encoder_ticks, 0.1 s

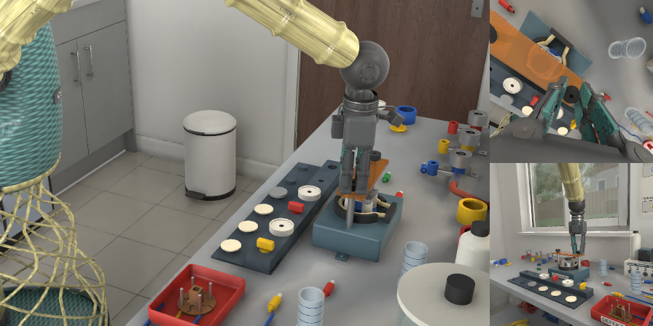R joints 135 19 7 79 -22 -57 7, 870 -368 159, 0 0 -100, -6 -100 0, 24. Torso joints 553. Camera 680 -1482 747, -1 90 -45, 100 2 1
3579,2259,2130,2948,1802,1398,2132,24,553

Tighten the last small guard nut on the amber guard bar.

3584,2211,2067,2948,1894,1413,2394,17,552
